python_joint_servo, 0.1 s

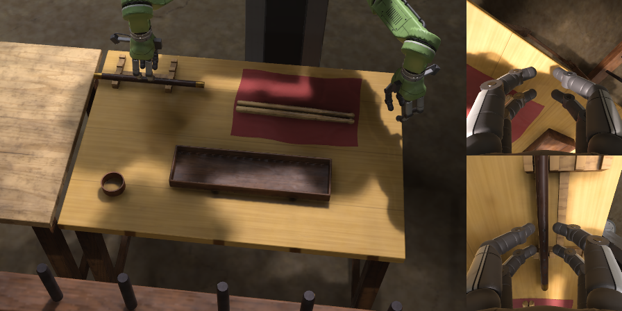R joints 33 -27 48 78 137 123 -76, 354 -376 63, 0 0 -100, -100 -1 0, 24, tips 18 -20 146, 18 20 146, -18 20 146, -18 -20 146. L joints 23 -18 53 65 136 126 -34, 432 349 89, 0 0 -100, 83 56 0, 22, tips 18 19 147, 18 -19 146, -18 -19 147, -18 19 147. Torso joints 748. Base. Camera 1654 54 1589, -56 -8 -83, -13 99 -1
right.servo_j([0.576, -0.471, 0.837, 1.367, 2.394, 2.147, -1.333])
right.gripper.move(0.024)
right.move_thumb(0.018, -0.020, 0.146)
right.move_index(0.018, 0.020, 0.146)
right.move_middle(-0.018, 0.020, 0.146)
right.move_ring(-0.018, -0.020, 0.146)
left.servo_j([0.410, -0.309, 0.929, 1.141, 2.370, 2.198, -0.596])
left.gripper.move(0.022)
left.move_thumb(0.018, 0.019, 0.147)
left.move_index(0.018, -0.019, 0.146)
left.move_middle(-0.018, -0.019, 0.147)
left.move_ring(-0.018, 0.019, 0.147)
torso.move(0.748)
base.move(0.000, 0.000, 0.000)

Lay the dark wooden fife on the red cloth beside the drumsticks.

right.servo_j([0.576, -0.466, 0.827, 1.364, 2.402, 2.134, -1.325])
right.move_middle(-0.018, 0.019, 0.146)
right.move_ring(-0.018, -0.019, 0.146)
left.move_middle(-0.018, -0.019, 0.146)
left.move_ring(-0.018, 0.019, 0.146)
